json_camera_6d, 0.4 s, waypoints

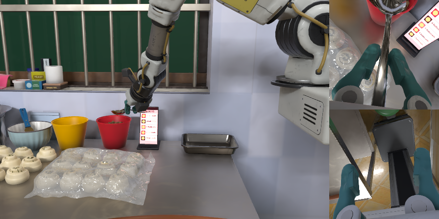R 470 -131 922, 0 98 21, 100 2 -6, 72. L -108 0 943, -37 51 78, 87 -10 48, 10. Camera 388, 0 -98 -22
{"right": {"position": [0.470, -0.131, 0.922], "rotation": [0.057, -0.213, 0.975, 0.998, 0.015, -0.055], "gripper": 0.072}, "left": {"position": [-0.108, 0.000, 0.943], "rotation": [-0.322, -0.855, 0.406, 0.870, -0.099, 0.483], "gripper": 0.010}}

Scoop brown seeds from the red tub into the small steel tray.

{"right": {"position": [0.470, -0.131, 0.922], "rotation": [0.057, -0.214, 0.975, 0.998, 0.016, -0.055], "gripper": 0.072}, "left": {"position": [-0.110, -0.005, 0.944], "rotation": [-0.338, -0.836, 0.433, 0.870, -0.102, 0.482], "gripper": 0.008}}
